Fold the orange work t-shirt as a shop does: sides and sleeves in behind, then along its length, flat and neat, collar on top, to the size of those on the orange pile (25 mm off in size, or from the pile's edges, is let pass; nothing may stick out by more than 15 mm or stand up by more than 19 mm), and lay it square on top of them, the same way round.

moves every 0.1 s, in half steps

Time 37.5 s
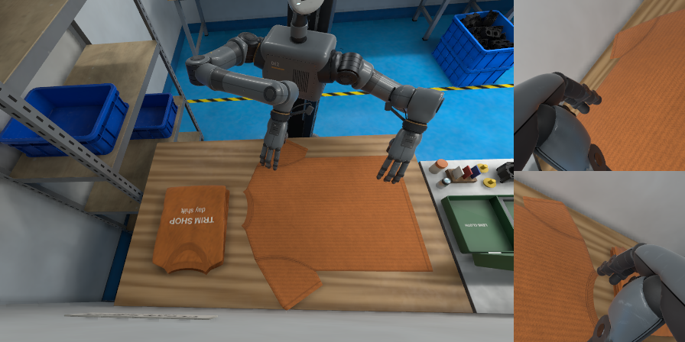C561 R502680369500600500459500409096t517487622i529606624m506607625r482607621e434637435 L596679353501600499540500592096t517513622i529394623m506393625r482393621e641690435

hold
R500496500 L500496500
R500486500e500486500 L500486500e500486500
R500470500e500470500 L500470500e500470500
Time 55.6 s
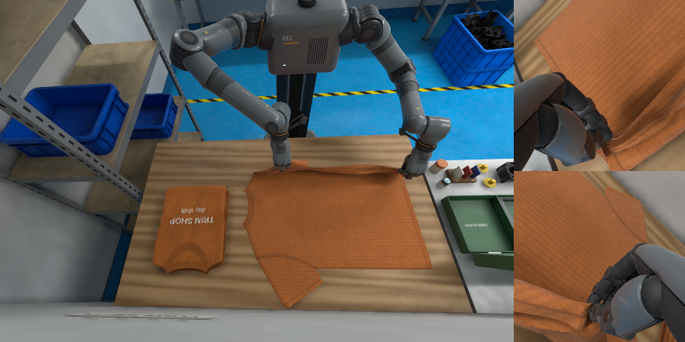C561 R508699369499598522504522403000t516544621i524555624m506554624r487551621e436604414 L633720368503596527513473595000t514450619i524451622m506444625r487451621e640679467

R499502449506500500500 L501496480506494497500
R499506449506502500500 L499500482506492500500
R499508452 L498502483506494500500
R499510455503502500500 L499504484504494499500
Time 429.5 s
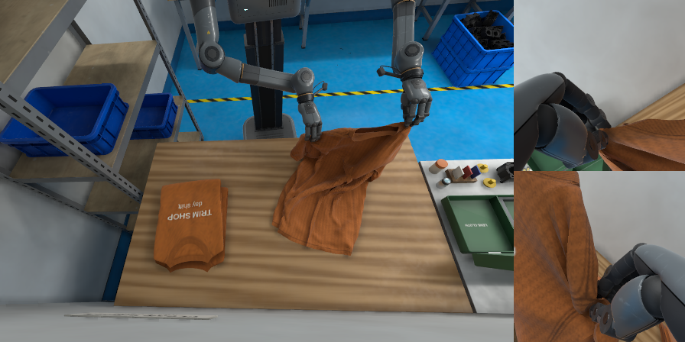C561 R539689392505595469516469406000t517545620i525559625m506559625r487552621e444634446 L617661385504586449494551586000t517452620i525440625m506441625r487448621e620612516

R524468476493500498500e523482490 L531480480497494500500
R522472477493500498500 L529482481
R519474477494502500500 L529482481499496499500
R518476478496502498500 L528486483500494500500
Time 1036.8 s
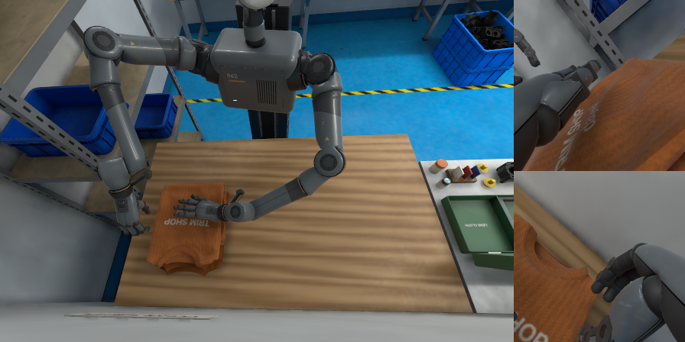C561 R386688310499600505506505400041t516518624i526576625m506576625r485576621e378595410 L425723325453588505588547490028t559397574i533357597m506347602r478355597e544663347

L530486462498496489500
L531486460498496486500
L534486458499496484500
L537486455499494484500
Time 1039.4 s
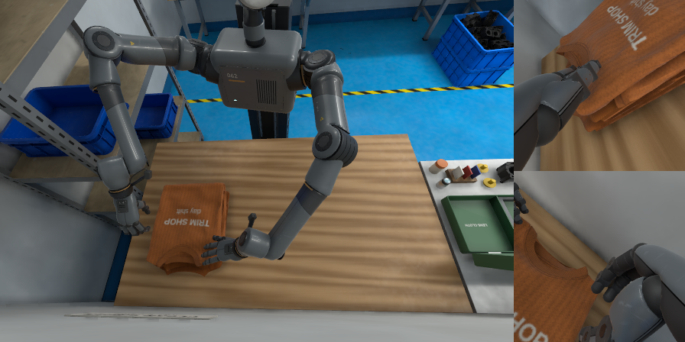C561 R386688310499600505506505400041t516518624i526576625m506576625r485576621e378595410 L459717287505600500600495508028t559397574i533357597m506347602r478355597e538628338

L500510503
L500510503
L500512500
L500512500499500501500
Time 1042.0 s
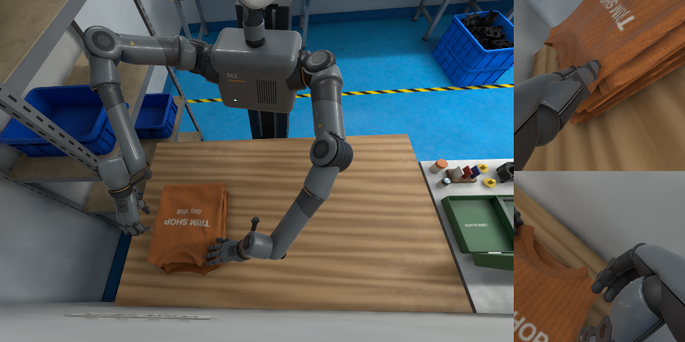C561 R386688310499600505506505400041t516518624i526576625m506576625r485576621e378595410 L460727288503600500600497507028t559397574i533357596m506347601r478355597e538637338

L508502500
hold
L503500500m500501502
hold
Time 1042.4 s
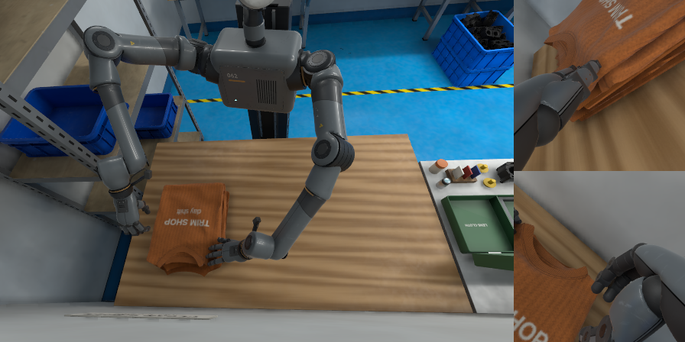C561 R386688310499600505506505400041t516518624i526576625m506576625r485576621e378595410 L461727288503600500600497507029t559397574i533357596m506346600r478355597e539636338

hold
Lm500502502
hold
Li500501501
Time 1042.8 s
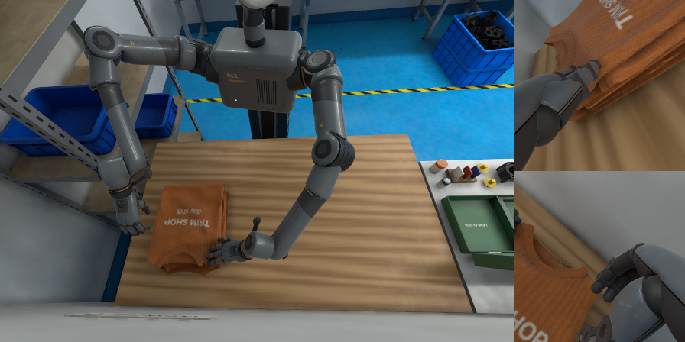C561 R386688310499600505506505400041t516518624i526576625m506576625r485576621e378595410 L461727288503600500600497507028t559397574i533357596m506347601r478355597e539636338

L500496500
L501490501m500502501
L503480500
L500472500m500500499
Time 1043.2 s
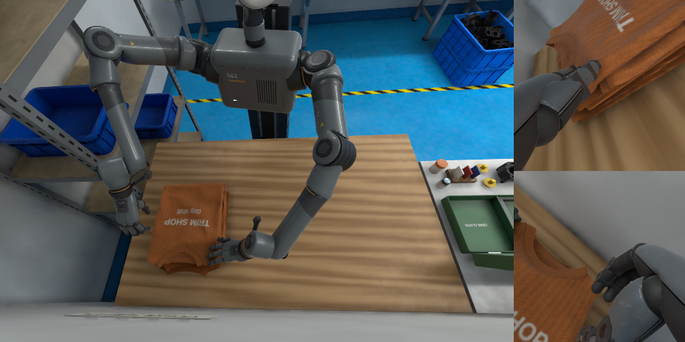C561 R386688310499600505506505400041t516518624i526576625m506576625r485576621e378595410 L461725288503600500600497507027t559397574i533358597m506349603r478355597e540634338

L496464501498502504500m500498499
L493458501500502508500m500499500
L489458502501502513500i500500499m500499500
L487464504499502514500
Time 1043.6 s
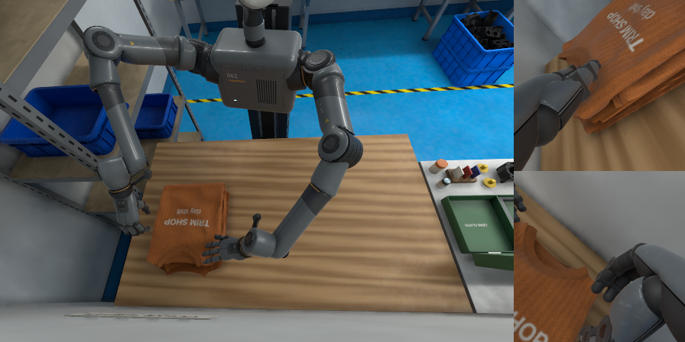C561 R386688310499600505506505400041t516518624i526576625m506576625r485576621e378595410 L459716288498600500600502506028t559397574i533358597m506347602r478355597e543630338

L484468504499502514500
L481468503499502514500i500499500m500499499
L477472505499502514500i500500501m500499498
L473474506501504516500i500500501
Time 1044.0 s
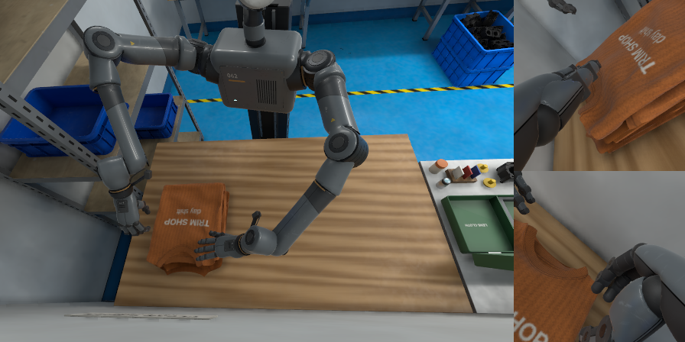C561 R386688310499600505506505400041t516518624i526576625m506576625r485576621e378595410 L455710289487599499599513504029t559397574i533357596m506346601r478355597e546631338

L470478506499504517500
L470482503499502517500m500499498
L480490502m500499498
L493496501501500504500
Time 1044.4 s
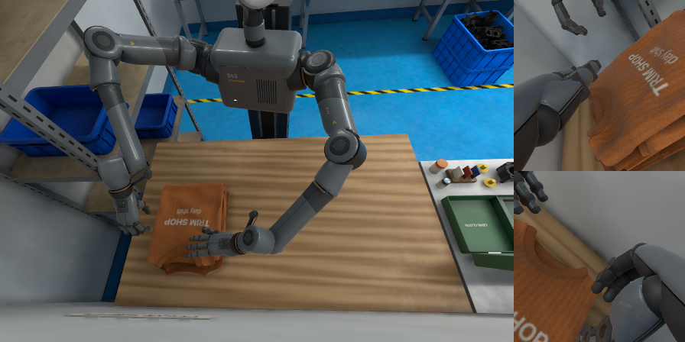C561 R386688310499600505506505400041t516518624i526576625m506576625r485576621e378595410 L449706289477597499597523502027t559397574i533357597m506349604r478355597e547634339

hold
hold
Lm500499498
Lt509506502i499505505m500503502r500501501
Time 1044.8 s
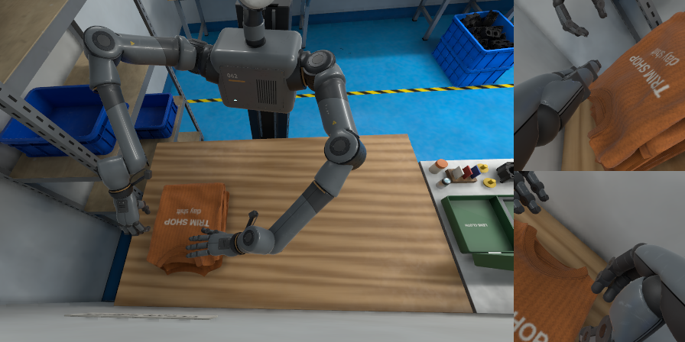C561 R386688310499600505506505400041t516518624i526576625m506576625r485576621e378595410 L449706289476597500597524503026t559397574i533357597m506351606r478355597e547635339

Lt521528517i498515515m500508507r501506506
Lt516557536i497527522m500522513r501513512
Lt486582545i497528519m500533513r502523517
Lt441590532i498521512m500531508r503531518
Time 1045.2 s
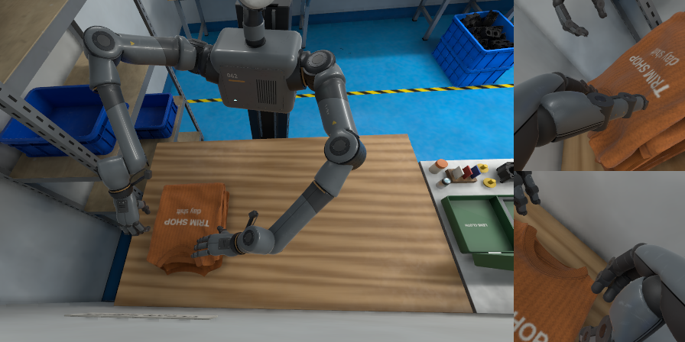C561 R386688310499600505506505400041t516518624i526576625m506576625r485576621e378595410 L449706289476597500597524502063t568465616i530388621m506382623r480374612e547635339

Lt447562515i499511505
Lt463533500
Lt485512496
L500500500t493500500i500502501m500504501r500504500
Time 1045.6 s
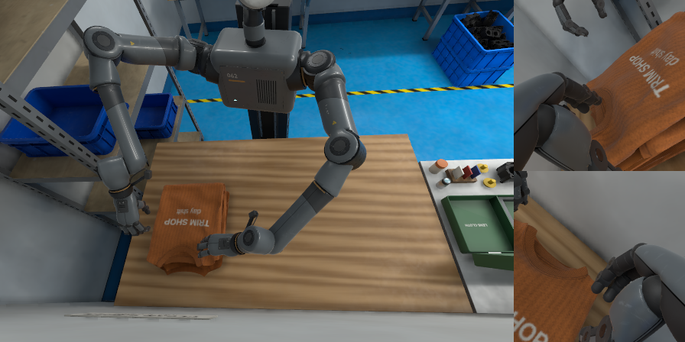C561 R386688310499600505506505400041t516518624i526576625m506576625r485576621e378595410 L449706289476597500597524503096t519512622i529395624m506392624r482393621e547635339

L499504501t497495502m500502501r501506500
L496508501t499486504i500506502m500504501r501507500
L494510500t499497501i500504501m500504500r500503500
L493512498t499498499i500505500m500506499r500505500
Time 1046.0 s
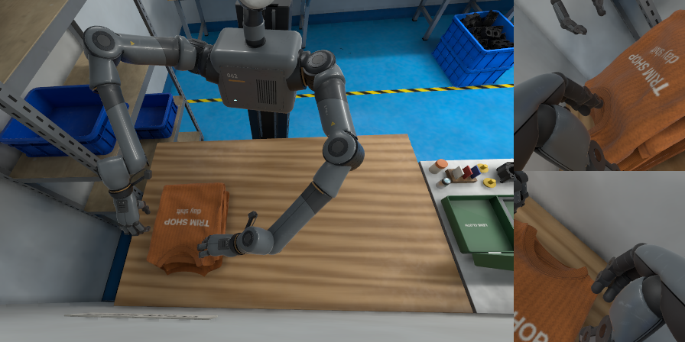C561 R386688310499600505506505400041t516518624i526576625m506576625r485576621e378595410 L448708289476597500597524503087t517503625i528402626m506398625r483399621e546636339

L493512498i500502499m500504499r500504500
L492512500499500499500t500499499i500499499m500505500r500505500
L492512500t500497500i500497498m500506500r500504500
L493514498t500495500i500499498r500505500
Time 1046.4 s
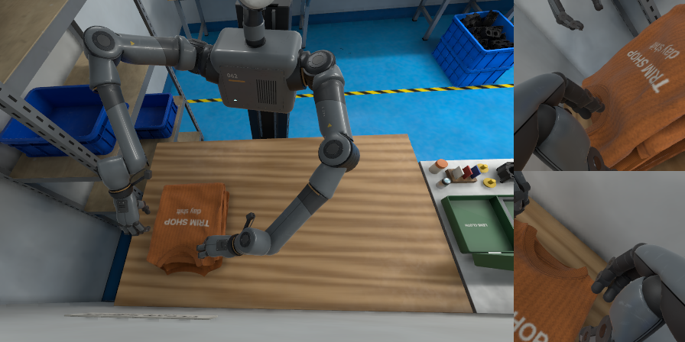C561 R386688310499600505506505400041t516518624i526576625m506576625r485576621e378595410 L446710289477597499597523502079t517501624i528406627m506405624r483405621e543638339

L493514498t500495500i501492498m500505500r500505500
L493514498t500494501i501496499m500502500r500501500
L494514500t501481500i500507501m500507500r500501500
L494514500t500496500i500504499m500505500r500505500
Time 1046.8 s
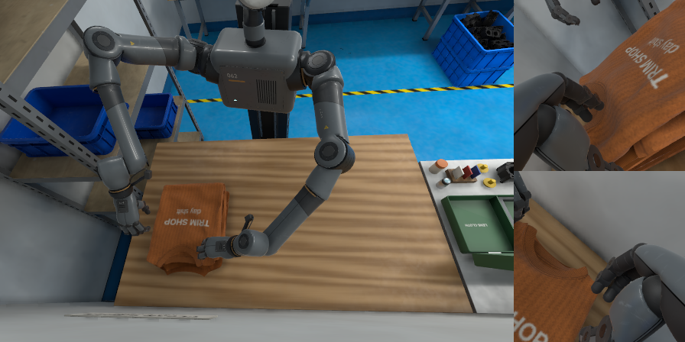C561 R386688310499600505506505400041t516518624i526576625m506576625r485576621e378595410 L445714289477597499597523502063t517488624i528406627m506410624r483409621e541640339

L496514498499500499500t500500499i499506498m500505500
L496512501t499502499i500504498m500505500r500505500
L496512501500500497500i499510499m500505500r500505500
L497512500t500496500i499512500m500505500r500505500
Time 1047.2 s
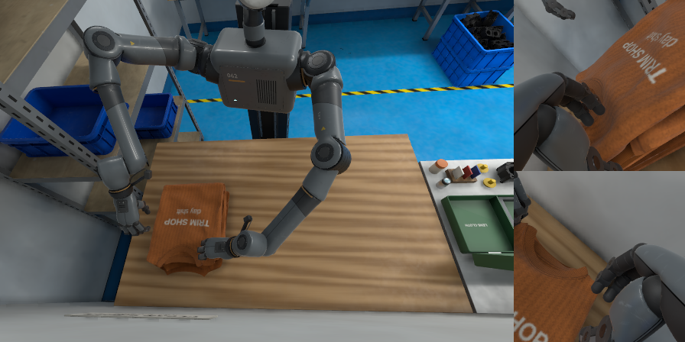C561 R386688310499600505506505400041t516518624i526576625m506576625r485576621e378595410 L444717289478598499598522502057t517489623i527415624m506416624r484416621e539642339

L497512500500500497500t500496500i499506500m500505500r500505500
L497510500500500497500t500496500i499505500m500505500r500505500
L497508500500500494500t500496500i500505500m500505500r500505500
L499508501500500494500t500496500r500504500
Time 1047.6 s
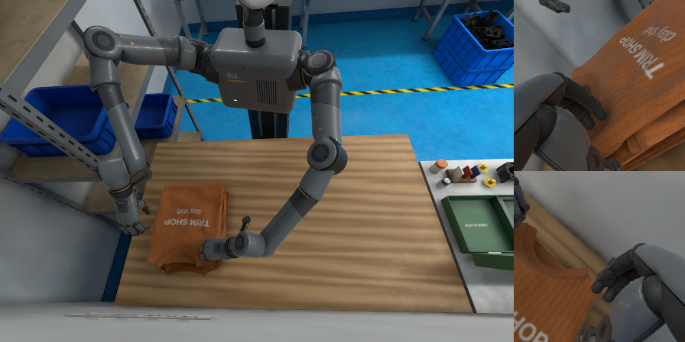C561 R386688310499600505506505400041t516518624i526576625m506576625r485576621e378595410 L443719289481598500598519502046t517485623i526422624m506422624r485422621e536643340

L499508501500500494500t501492500i500504500m500502500
L499508499500500494500t500499500i500501500
L499506499500500494500t500494500i500504500m500503500r500505500
L500506500499500493500t500502500i500499500m500501500r500501500
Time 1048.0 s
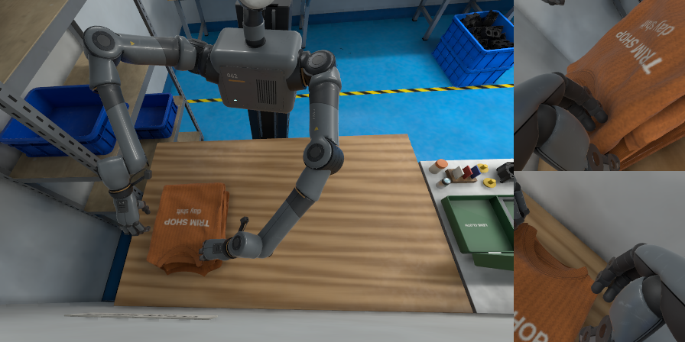C561 R386688310499600505506505400041t516518624i526576625m506576625r485576621e378595410 L443721288486599500599514502037t517479624i526426624m506425624r485425621e534642340

L499506501t500502500i500499500
L499504501500500497500m500499500r500498500
Lm500499500
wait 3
Lt500499500r500504500
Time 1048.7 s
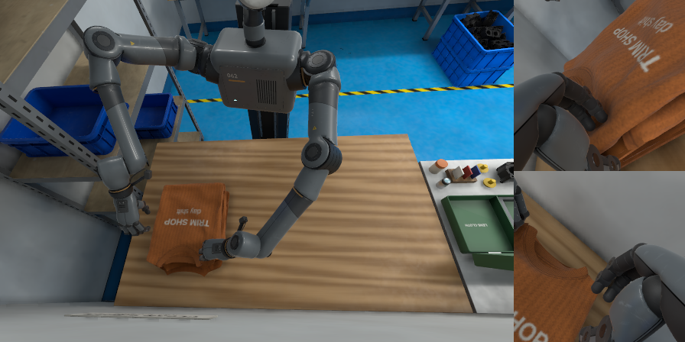C561 R386688310499600505506505400041t516518624i526576625m506576625r485576621e378595410 L443721289488599500599512502041t517482624i526424624m506424624r485424621e532642340

L500502500t500491499i500504500m500502500r501506500
Lt500498500i500502500r500502500
Lt500496500i500504500m500505500r500504500
L500500500499502501500t500497500i500504500m500505500r500503500
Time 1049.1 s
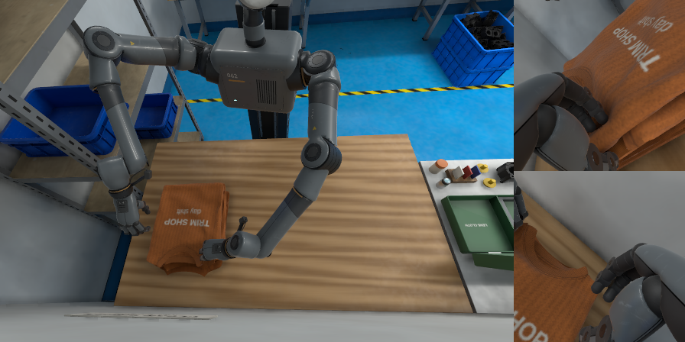C561 R386688310499600505506505400041t516518624i526576625m506576625r485576621e378595410 L443722289487599500599513502035t517478623i526426625m506426624r485428621e532642340

L499502501500502503500i500504500m500505500r500505500
Lt500497500i500505500m500505500r500504500
L500502500t500497500i500505500m500505500r500505500
L500502500500500503500t500497500i500505500m500505500
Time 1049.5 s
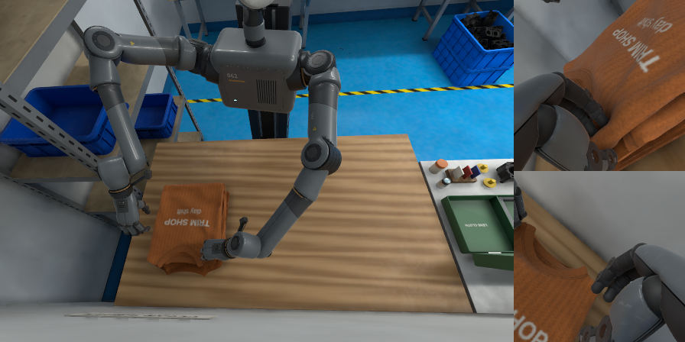C561 R386688310499600505506505400041t516518624i526576625m506576625r485576621e378595410 L443722289486599500599514501026t517475623i526431625m506432625r486433621e532643340

Lt500497500i499505500m500505500r500505500
L500500500t500497500i499506500m500505500
Lt500494501i499506500m500505500r500505500
L500500500499500501500t500496500i499507499m500506499
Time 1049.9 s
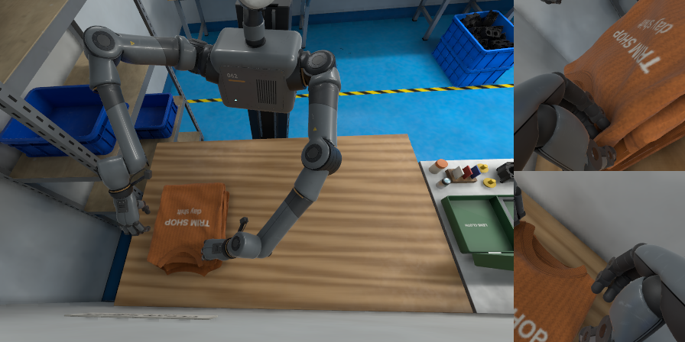C561 R386688310499600505506505400041t516518624i526576625m506576625r485576621e378595410 L442722289485599500599515501016t517470624i525436625m506438625r486439621e532644340

L500500500500500503500t500495500i499507499m500506500r500505500
L500502500t500494500i499507500m500506500r500505500
Li499506500m500505500r500505500
L500502500t500494499i499507499m500507499r500505500
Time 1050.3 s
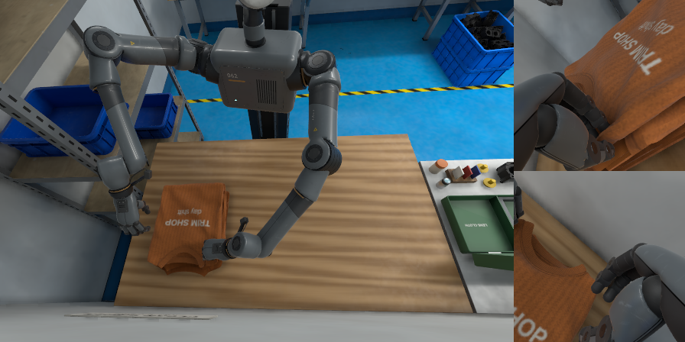C561 R386688310499600505506505400041t516518624i526576625m506576625r485576621e378595410 L442722289483599500599517501007t517466624i524442626m506443626r487445621e533644340

Lt500492499i499509499m500507499r500505500
Lm500505499r500505500
Lt501490497i499508497m500505497r500505500
Lt503473489i499517493m500511495
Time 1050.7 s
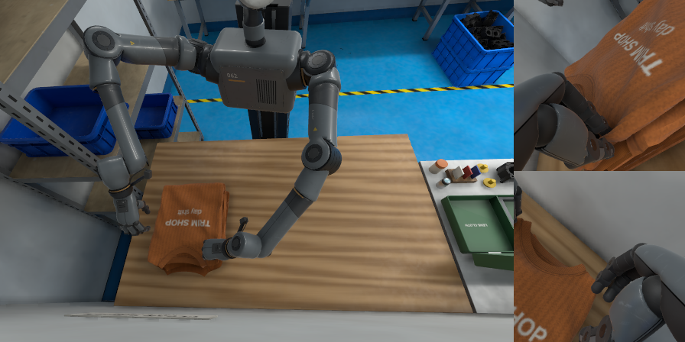C561 R385688310499600505506505400041t516518624i526576625m506576625r485576621e378595410 L442721289483599500599517501003t516465625i524446626m506445626r487450622e533644340

Lt506459479i498524488m500516492
Lt507454475i498526486m500516492
hold
Lm500516491
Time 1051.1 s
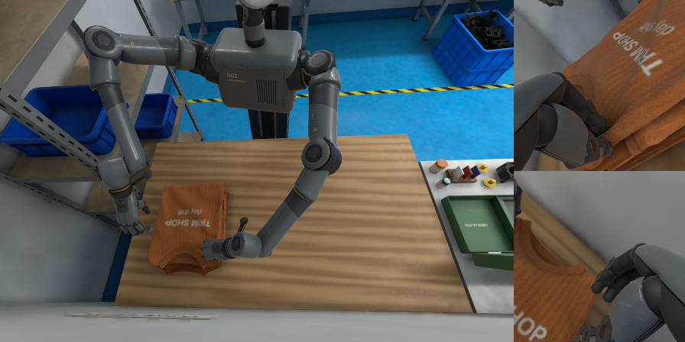C561 R386688310499600505506505400041t516518624i526576625m506576625r485576621e378595410 L442721289483599500599517501001t516463624i524446626m506446626r487450622e533644340

hold
hold
L503500500500498503500
L503496500500498506500
L504492499500498508500
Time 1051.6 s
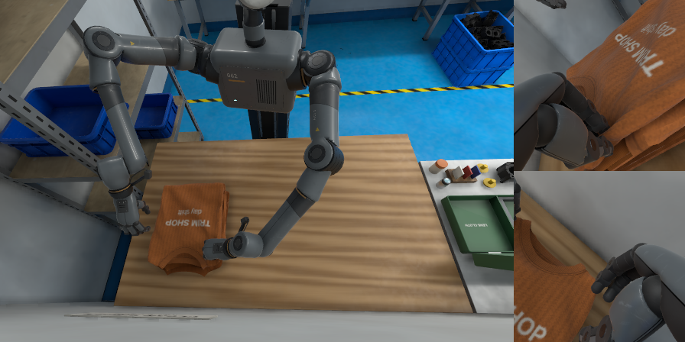C561 R386688310499600505506505400041t516518624i526576625m506576625r485576621e378595410 L442721289481598499598519502001t516463624i524446626m506446626r487450622e534644340

L506490500501498510500
L507490502501500510500
L507490502500500508500
L508492503500500508500
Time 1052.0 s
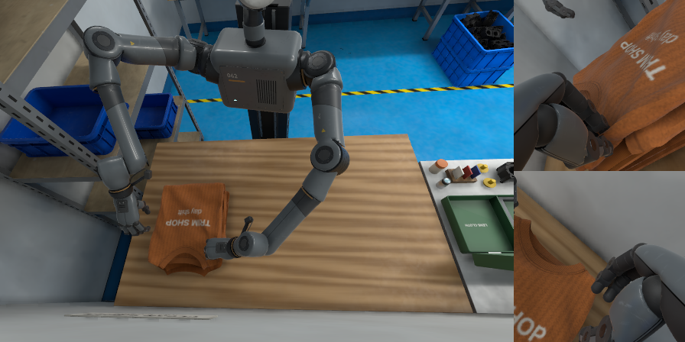C561 R386688310499600505506505400041t516518624i526576625m506576625r485576621e378595410 L444719289474597499597526503001t516463624i524446626m506446626r487450622e539646340

L508496503500500508500
L506498500500500508500m500517491
L504500499500500506500
hold
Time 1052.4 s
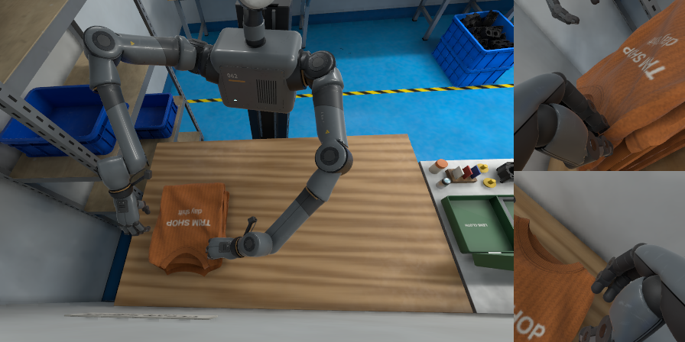C561 R386688310499600505506505400041t516518624i526576625m506576625r485576621e378595410 L445718289469595499595531503001t516463624i524446626m506446626r487450622e542648341

hold
hold
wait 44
L501502501501502501500
L503504503
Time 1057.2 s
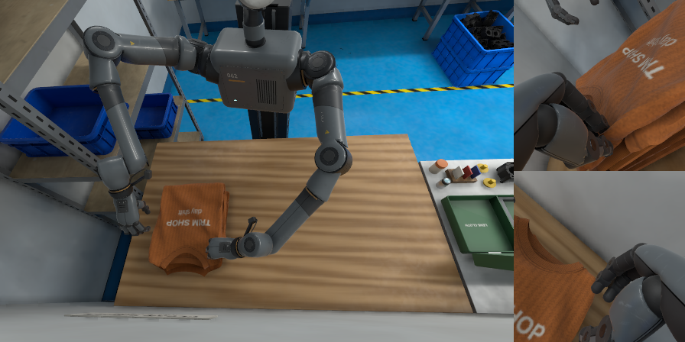C561 R386688310499600505506505400041t516518624i526576625m506576625r485576621e378595410 L445719289469595499595531502001t516463624i524446626m506446626r487450622e542648341

L503506503501500499500
L503506503500500497500t507457476i498528486
L504504502499500496500t505466483i498521490m500512493r500500499
L506504500500500494500t502483494i499510496m500506496r500497499
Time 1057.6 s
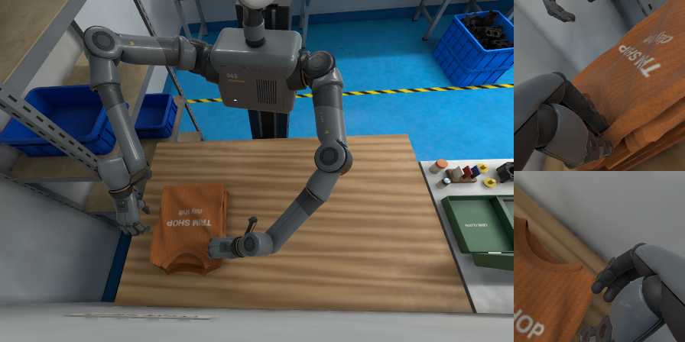C561 R386688310499600505506505400041t516518624i526576625m506576625r485576621e378595410 L446720290471596500596529502001t516463624i524445626m506446626r487450622e542648341

L506502500500500494500t501501499i500496498m500495498r499491499
L506502500499500496500t500498499i500501498m500500498r500496499
L507500499499500496500t500504499i500496498m500496498r499493499
L506500500500500494500t500502500i500498499m500498499r500497500
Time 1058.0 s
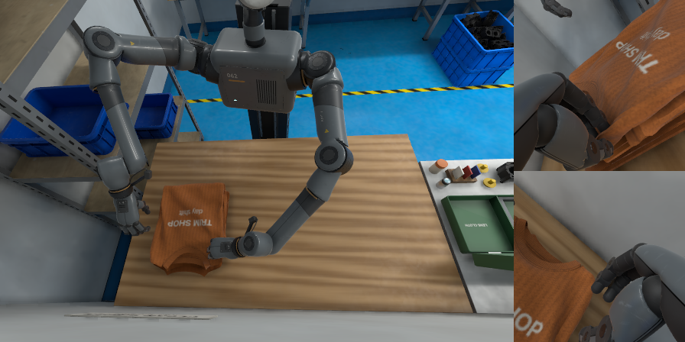C561 R386688310499600505506505400041t516518624i526576625m506576625r485576621e378595410 L447720290474597499597526502005t517464624i524442625m506442625r487444621e542646341

L506500500t500508500i501492499m500492499r499492500
L504500502500500497500t500504500i501495499m500496500r500496500
L506500500500500494500t500508500i501491500m500493501r499492500
L506500500t500503500i500497501m500497501r500496500
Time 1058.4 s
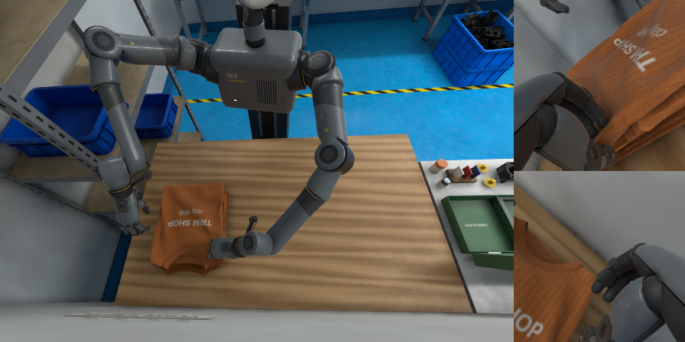C561 R386688310499600505506505400041t516518624i526576625m506576625r485576621e378595410 L448720289478598500598522502021t517472624i525433624m506435624r486435621e542644340

L507498502t500506500i500495501m500494500r499493500
L510498502t500503500i500499501m500497500r500497500
L511496500t500505500i500497500m500496500r500496500
L513494499t500503500
